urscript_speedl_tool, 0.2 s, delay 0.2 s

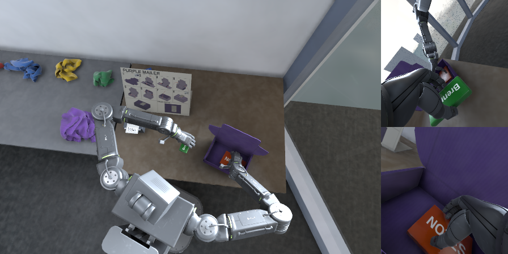R 230 1335 296, -16 98 8, 38 -1 92, 51, tips 13 5 105, 18 73 105, 3 65 105, -10 71 102, -22 77 91. L -30 1192 349, 11 99 7, -88 7 47, 43, tips 14 -9 105, 18 -65 105, 3 -65 105, -11 -64 102, -23 -62 92. Base. Camera 1374, -1 94 35, 100 1 0

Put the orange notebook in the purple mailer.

speedl(in_tool([-0.008, -0.004, 0.043, 0.00, 0.00, 0.00]), a=5) # right
rq_move(51) # right
set_thumb([0.000, -0.045, 0.000]) # right
set_index([0.000, 0.048, 0.000]) # right
set_middle([0.000, 0.093, 0.000]) # right
set_ring([0.000, 0.062, 0.000]) # right
set_little([0.001, 0.037, -0.007]) # right
speedl(in_tool([0.001, 0.002, -0.001, 0.00, 0.00, 0.00]), a=5) # left
rq_move(165) # left
set_thumb([0.000, 0.000, 0.000]) # left
set_index([0.000, 0.000, 0.000]) # left
set_middle([0.000, 0.000, 0.000]) # left
set_ring([0.000, 0.000, 0.000]) # left
set_little([0.000, 0.000, 0.000]) # left
set_base([0.000, 0.000, 0.00])
